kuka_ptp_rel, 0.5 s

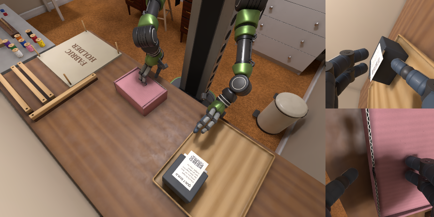R joints -31 8 76 15 -104 36, 433 -4 72, 25 -2 -97, 96 -8 25, 66, tips 0 -40 145, 12 43 146, -12 44 146. L joints 32 -9 72 58 -44 -61, 528 333 106, 100 -4 -7, -7 -34 -94, 32, tips 0 25 145, 12 -24 146, -12 -24 146. Torso joints 829. Base. Camera 837 398 690, -42 -33 -84, -64 77 1

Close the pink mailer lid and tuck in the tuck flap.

R: PTP_REL {A1 0.13, A2 0.18, A3 -0.32, A4 -0.03, A5 0.06, A6 -0.15}
R: GRIP(50.4)
R: SET_index({index_x 0.0, index_y -5.8, index_z 0.0})
R: SET_middle({middle_x 0.0, middle_y -6.0, middle_z 0.0})
L: PTP_REL {A1 1.30, A2 5.79, A3 -6.23, A4 -8.62, A5 7.44, A6 -4.53}
L: GRIP(31.7)
